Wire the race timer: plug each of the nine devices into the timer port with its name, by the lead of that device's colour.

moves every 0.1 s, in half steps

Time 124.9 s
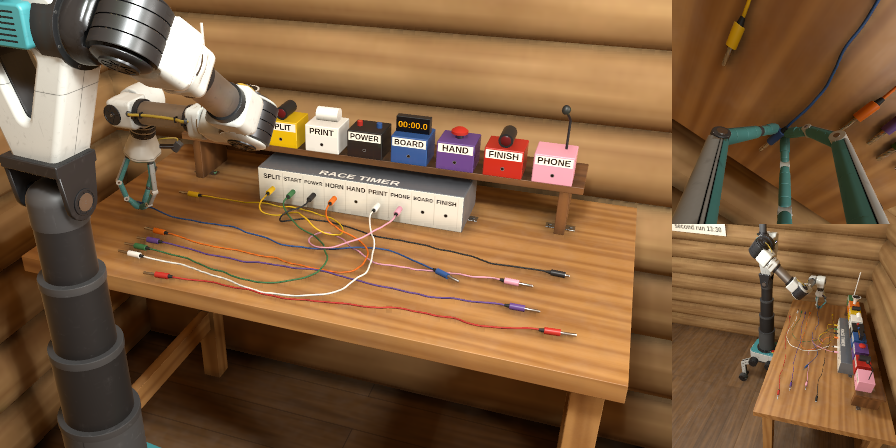C529 R373710657483598513473508404006t500485699i503504696m494505698e452630585

R550410483500524500500t500517495i492486495m510488495
R581428475500526500500t500519494i492487495m509489495
R602452470500528500500t500520493i491486494m510488495
R615476466500530500500t500522492i489484492m512486493
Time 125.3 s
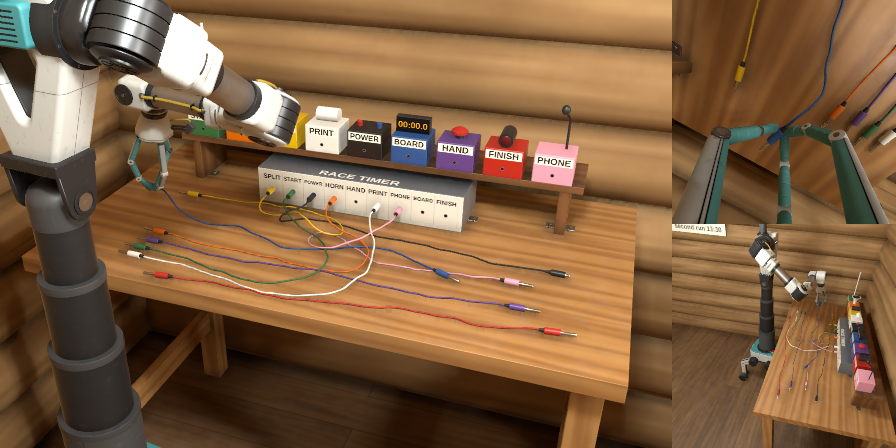C529 R386697654485597516459509409007t500484699i504504696m494505698e464627580

R618490465500530500500t500519494i493487495m508489496
R621496464498530499500t500517494m507489496
R621498464498528499500t500518494
R621498464501528498500t500519493
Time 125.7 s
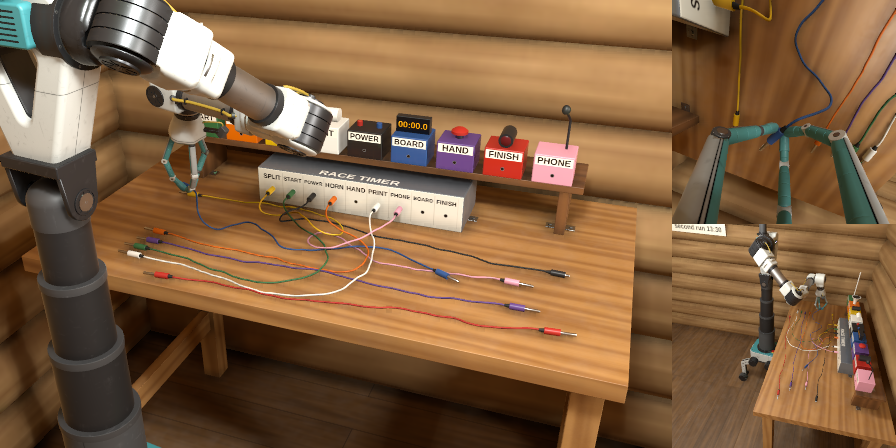C529 R407695648488597519443508418007t500484699i504504696m493504698e479626568

R620498466501528498500
R619500463500528500500
R620498466498530499500t500518494i494486495m506489496
R621500464498530499500
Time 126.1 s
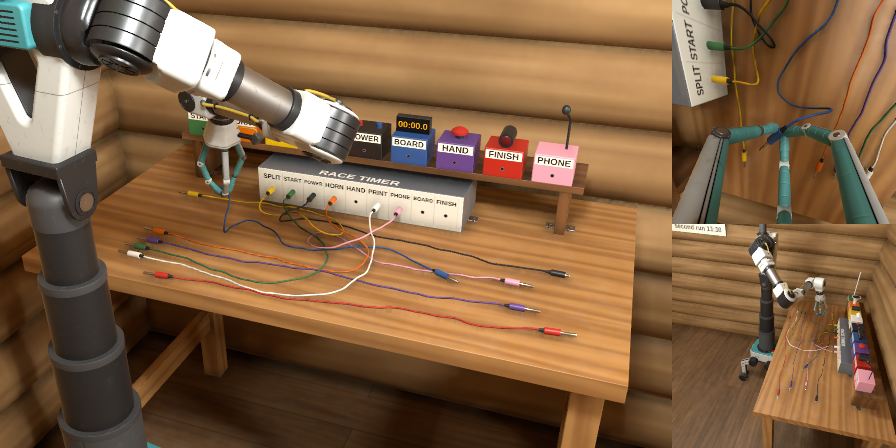C529 R429695642491597521429509430007t500484699i504504696m493504698e491624554

R620498466501530498500
R621500464501528498500
R620496466501528498500
R620498466500528500500m505489497
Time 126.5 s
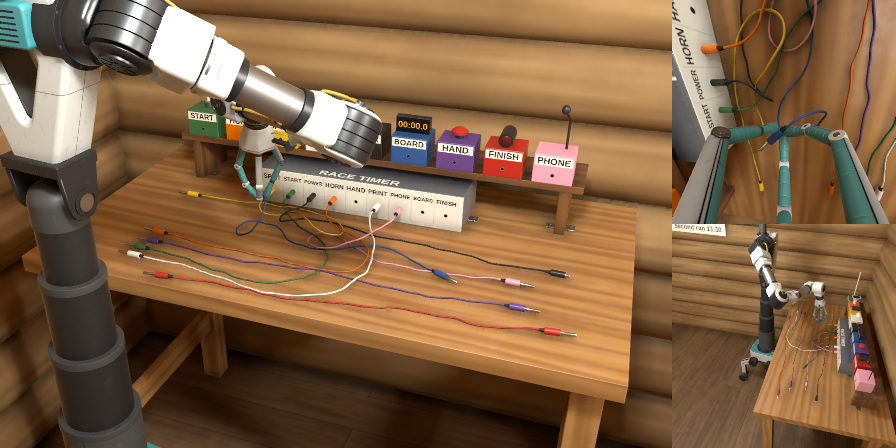C529 R452696636496597522418509443007t500484699i504504696m493504698e499619540

R620498466500530500500
R621498464500530500500
R620496466500530500500
R620498466501530498500
